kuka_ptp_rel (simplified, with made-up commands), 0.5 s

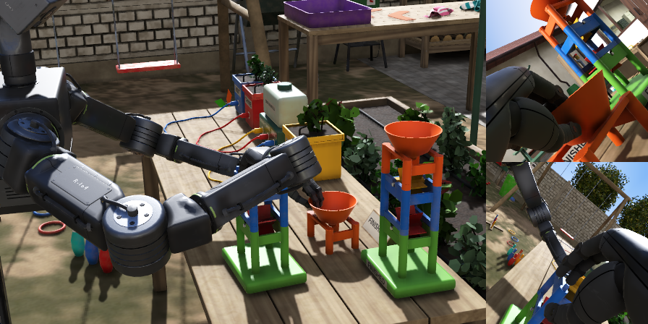R joints 66 57 -57 89 141 -81 -68, 470 -184 279, -15 48 -86, -11 86 50, 28, tips 13 19 104, 20 60 106, 5 60 105, -9 34 55, -18 33 50. L joints 48 33 -64 66 -5 15 61, 679 107 85, 54 -48 -69, -52 46 -73, 0, tips 14 -38 103, 21 -48 105, 6 -49 105, -8 -34 53, -18 -33 48. Torso joints 691. Base. Camera 253 -1428 795, 15 92 -35, 98 -18 -4

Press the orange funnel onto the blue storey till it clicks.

R: PTP_REL {A1 -0.02, A2 0.04, A3 0.01, A4 0.06, A5 0.01, A6 0.02, A7 0.00}
L: PTP_REL {A1 10.60, A2 9.45, A3 -9.24, A4 17.78, A5 3.03, A6 -11.66, A7 8.47}
L: SET_thumb({thumb_x -1.6, thumb_y 5.3, thumb_z 8.7})
L: SET_index({index_x 0.8, index_y -3.5, index_z 3.0})
L: SET_middle({middle_x 0.5, middle_y -2.2, middle_z 1.9})
L: SET_ring({ring_x 0.1, ring_y 0.0, ring_z -2.3})
L: SET_little({little_x -0.3, little_y -0.3, little_z -2.2})
